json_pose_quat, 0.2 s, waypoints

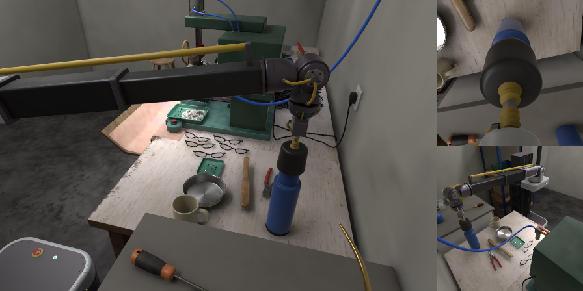R 227 -1019 310, 0 0 -100, 0 -100 0, 0. Camera -388 -963 700, 81 19 -56, 24 -97 3
{"arm": {"position": [0.227, -1.019, 0.310], "rotation": [0.000, 1.000, 0.000, 0.000], "gripper": 0.000}}

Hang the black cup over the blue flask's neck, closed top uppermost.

{"arm": {"position": [0.227, -1.019, 0.304]}}
